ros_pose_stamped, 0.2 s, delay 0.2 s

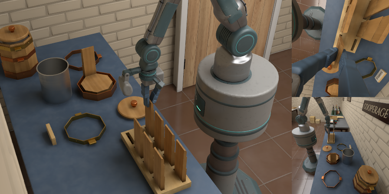R 404 91 196, 0 -1 -100, 96 27 0, 8. Base. Camera 607 1327 1247, -12 -77 -63, -99 16 -1
pose: {position: {x: 0.4044, y: 0.0906, z: 0.1962}, orientation: {x: 0.605, y: 0.796, z: -0.003, w: 0.003}}
gripper: {position: 0.0082}
base: {forward: 0.0000, left: 0.0000, turn_left: 0.000}

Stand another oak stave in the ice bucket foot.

pose: {position: {x: 0.4291, y: 0.0615, z: 0.2581}, orientation: {x: 0.539, y: 0.842, z: 0.000, w: 0.000}}
gripper: {position: 0.0003}
base: {forward: 0.0000, left: -0.0001, turn_left: 0.000}
